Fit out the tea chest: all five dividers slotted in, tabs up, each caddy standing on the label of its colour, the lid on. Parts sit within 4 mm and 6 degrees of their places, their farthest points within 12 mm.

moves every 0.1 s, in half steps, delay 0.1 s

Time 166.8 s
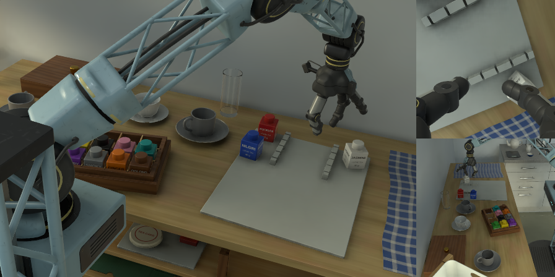C532 R601679562504600504577494564042t500466676i530625657m500532678r470624657e531566475

R615508514
R586514512
R557516508
R526510505
R510502503
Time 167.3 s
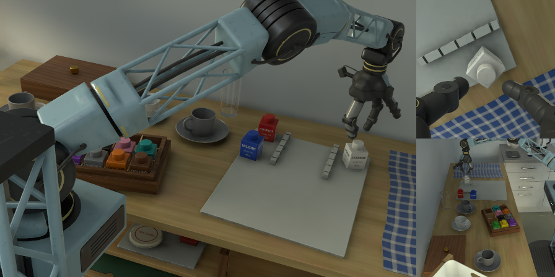C532 R621682564504600504577494564042t500466676i530625657m500532678r470624657e538585482

hold
hold
R498512501
R497526499499502498500
R497538499
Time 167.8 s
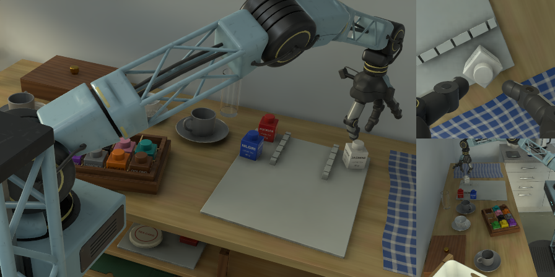C532 R621684564505600504577493563042t500466676i530625657m500532678r470624657e538585482

R497540499t500501500m500499500
R498534501t500505500m500495500
R498528501t500508500m500492500
R498516501t500503500m500498500
Rt500503500i500498502m500495499r500498502
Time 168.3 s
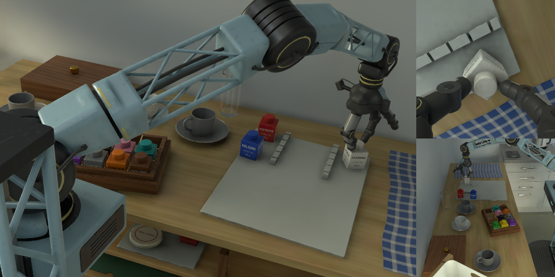C532 R621692564505600504577493563032t500471675i530625657m500527678r470624657e539588483

Rt500507498i500494505m500489496r500493506
Rt500511497i500493506m500482494r500493506
Ri500492506r500492506
R500496500t500510497i500492506r500492506
R500482500i500492506r500492506e501492491
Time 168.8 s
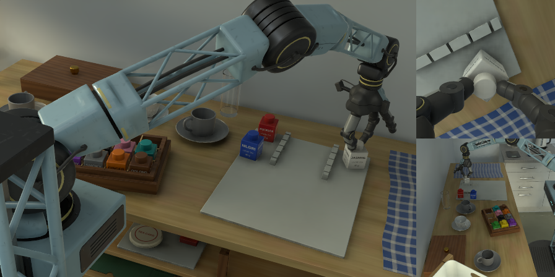C532 R621692564505600504577493563026t500474675i530616664m500523677r470615665e539588483

R498460501i500492505r500492505
R489428500i500492505r500492505
R474406499t500506499i500492505m500491498r500492505
R442404499t500508498i500492505m500489497r500492505
R411418498500502500500t500509497i500492505m500487496r500492504
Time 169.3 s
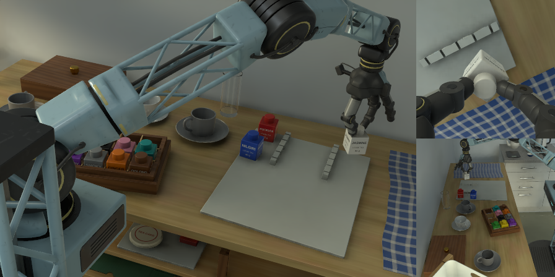C532 R615675564506600504577493563027t500474675i530604672m500523677r470603672e535575479

R388444498t500510497i500492504m500485495e449394468
R375464499499502503500e446406471
R371482498499504503500t500510497i500496502m500484495r500496502e447418480
R369490499499506503500i500497501
R367496500497506503500
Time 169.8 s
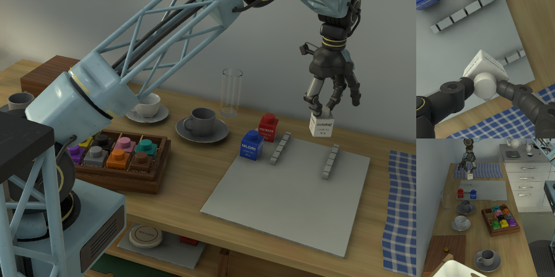C532 R585666564506600504579493561026t500474675i530596676m500523677r470596676e520551473

R369498499498506505500
R369500499498506505500
R369500499500506504500e447452495
R369498499499506503500e447456495
R369498499499506503500
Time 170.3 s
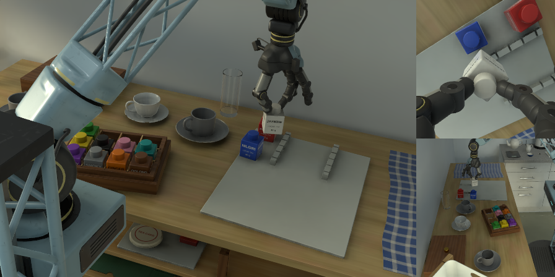C532 R551666563504600503583495556026t500474675i530594676m500523677r470594677e505537472

R369498499497506503500
R369498499498506505500
R370498501
R371498498500504504500e449470502
R369498499499506503500e449474502
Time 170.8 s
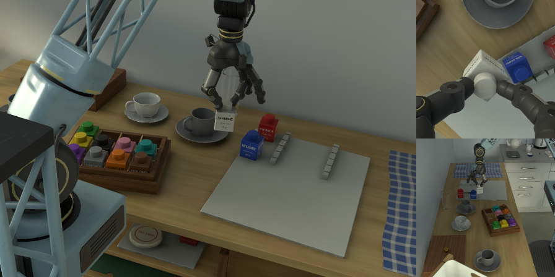C532 R518666563503600502585497553026t500474675i530594676m500523677r470594677e490527473

R369500499499508503500
R371500498499506503500
R370498501500504504500
R371500498
R371500500499502503500
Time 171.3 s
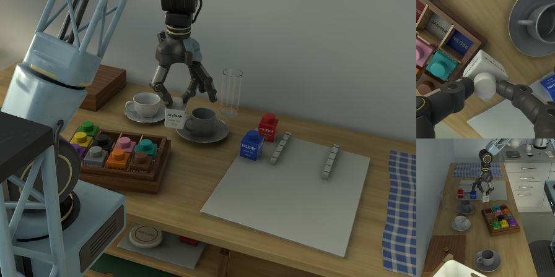C532 R485666563501600501588499548026t500474675i530594676m500523677r470594677e476521475

R377504498e459490511
R388508498e466494513
R418512497
R447514501
R475510501
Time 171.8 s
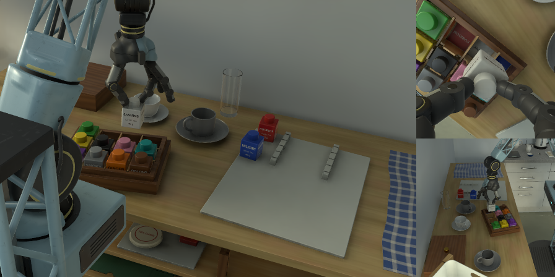C532 R460668563501600501588499548026t500474675i530594676m500523677r470594677e467520478

hold
hold
hold
hold
R500508500502500495500
R500520500503500490500
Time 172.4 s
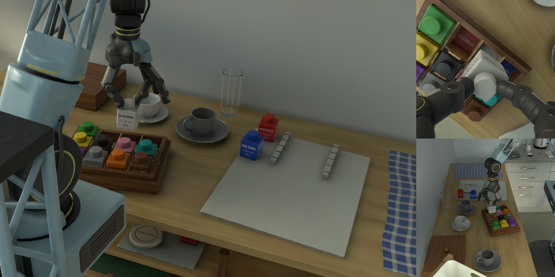C532 R459669563500600501588499548026t500474675i530594676m500523677r470594677e466520479

R498532501503500492500
R498542501
R502548499
R501554497
R498558501
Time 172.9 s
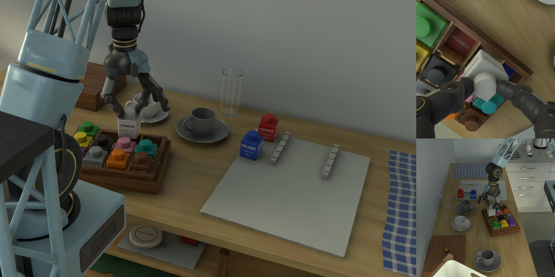C532 R459679563505600502588495548026t500474675i530594676m500523677r470594677e466524486

R500558500e509528541
R500548500e508524533
R500536500e506518526
R499518498
hold
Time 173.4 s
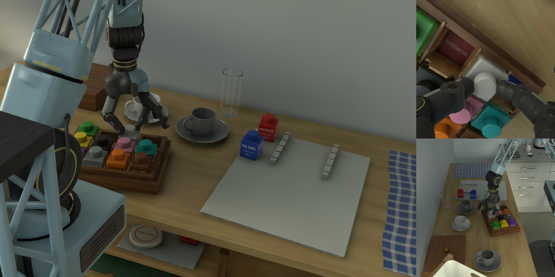C532 R459691563505600502588495548026t500474675i530594676m500523677r470594677e468529494

hold
Rt500508498m500488496
R500500500t500503499m500496499
Rt500499500m500501500
hold
Rt500499500
R502496499t500499500m500501500
R502482499t500497500m500502500
R507466502t500498500m500501500
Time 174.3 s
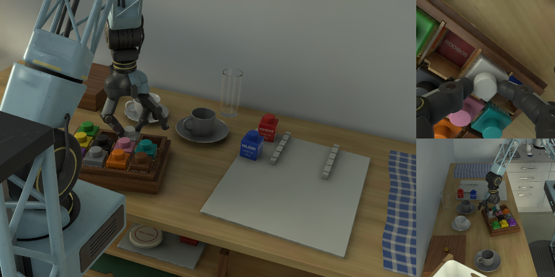C532 R459691563505600502588495548030t500472675i530594676m500525677r470594677e467528493

R537452512t500495500i500504498m500505500r500504498
R571446524i500515492m500505500r500517491
R603456533i500517491r500520488
R619472536498500501500t500498500i500521487r500520487
R627488539i500517488m500502500r500514490e570528499
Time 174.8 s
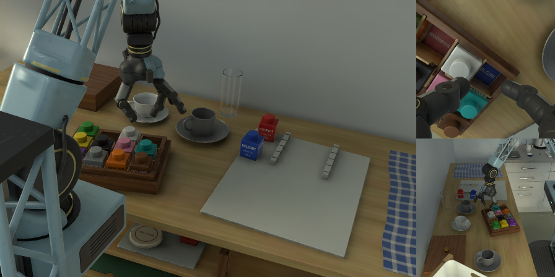C532 R474679568505600503588495548040t500467675i530608669m500531678r470610668e475527486

R627494541499502503500i500512491r500511492
R627498539i500507494
R627500539499502503500r500503497
R627500541i500502498
R629500540501502502500r500503497
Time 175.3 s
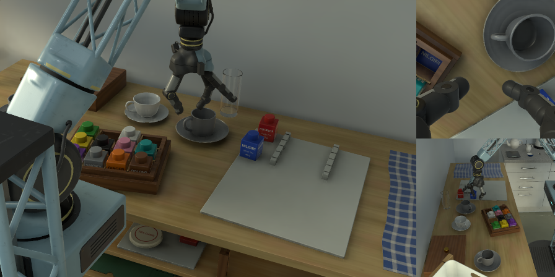C532 R506678578502600501588498547042t500467675i530623658m500532678r470622660e493537489

R627500541r500504496e565554513
R625502540501500502500
R627502541r500505496
R625504540500502500500r500503497
R619504538r500503497
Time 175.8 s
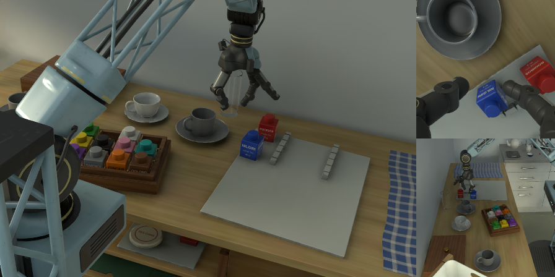C532 R539678588500600500589500546043t500466675i530624657m500532678r470623658e508553493

R608510536r500501499
R581514527
R551516517
R523508508
hold
